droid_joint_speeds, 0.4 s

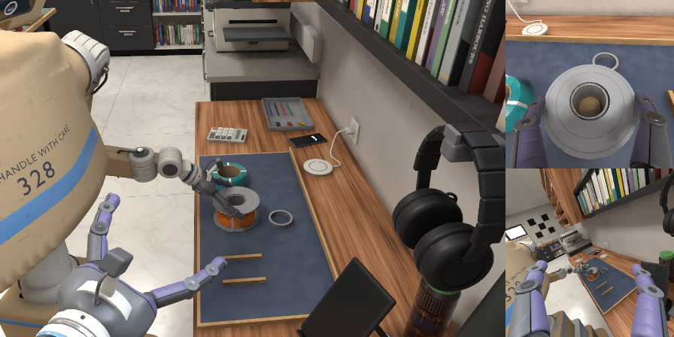R joints 47 78 -36 111 -25 51 -169, 377 -229 510, 16 98 -7, 90 -17 -39, 126, tips 0 -74 146, 0 74 147. L joints -27 1 9 117 9 -42 97, 343 402 84, 70 27 -66, 37 -93 0, 126, tips 0 76 145, 0 -75 146. Torso joints 573. Base. Camera 532 -587 850, -12 83 -54, 99 15 1

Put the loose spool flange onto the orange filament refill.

[0.00, 0.00, 0.00, 0.00, 0.00, 0.00, 0.00, 0.00, 0.000, 0.000, 0.000, 0.000, 0.000, 0.000, 0.02, 0.00, 0.00, -0.15, -0.02, 0.13, 0.02, 0.06, 0.000, 0.000, 0.000, 0.000, 0.000, 0.000, 0.000, 0.000, 0.000, 0.000]
